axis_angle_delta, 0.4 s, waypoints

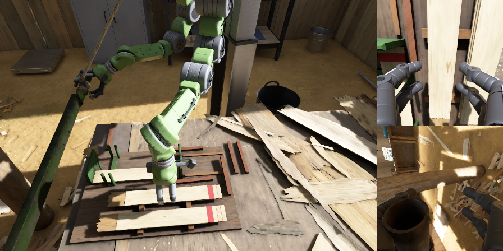R 611 -15 818, 87 4 -50, -50 -2 -87, 72, tips 18 -44 147, 18 44 146, -18 44 146, -18 -44 147. L 364 603 788, 0 0 -100, 22 98 0, 56, tips 18 36 146, 18 -36 147, -18 -36 146, -18 36 147. Base. Camera 413 994 1438, -21 -69 -69, -95 30 0

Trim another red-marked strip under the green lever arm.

right position: 0.0 0.0 -0.6; rotation: -0.93 0.14 -0.33 0.4; gripper: 7.1; thumb: 0.0 0.1 0.0; index: 0.0 0.0 0.0; middle: 0.0 0.0 0.0; ring: 0.0 0.2 0.0
left position: 0.1 0.0 -0.6; rotation: 0.96 -0.27 0.04 0.2; gripper: 5.7; thumb: 0.0 0.0 0.0; index: 0.0 -0.1 0.0; middle: 0.0 -0.1 0.0; ring: 0.0 0.0 0.0
base: 0.0 0.0 0.0
